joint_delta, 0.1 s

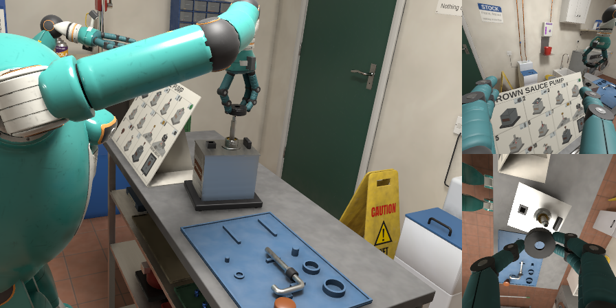R joints 115 33 -76 69 -73 97 -138, 507 -10 277, 3 0 -100, 95 32 3, 42, tips 0 -30 145, 12 28 147, -12 30 147. L joints -9 46 73 134 -75 73 -102, 302 429 350, 90 -39 -17, -40 -92 -1, 126, tips 0 75 145, 12 -74 147, -12 -74 147. Torso joints 482. Base. Camera 36 -1004 559, 40 85 -35, 92 -39 10

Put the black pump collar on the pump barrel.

R501442500416501512440485t500512497i500491498m500490498 L500500500501500499501500 B500500500
